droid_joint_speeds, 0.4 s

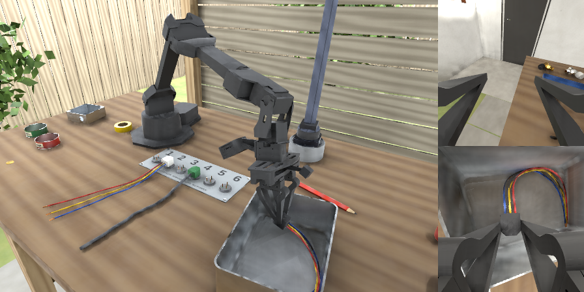R joints 60 38 66 170 -60 -20, 370 17 914, 26 17 -95, 96 -13 24, 25. L joints -91 -33 161 79 77 57, 253 610 1021, 96 8 -28, 9 -99 4, 66. Camera 793 104 1273, -80 -39 -46, -43 90 -1

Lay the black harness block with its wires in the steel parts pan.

[-0.06, 0.17, -0.02, 0.00, 0.09, -0.20, 0.78, 0.00, 0.00, 0.00, 0.00, 0.00, 0.00, 0.00]
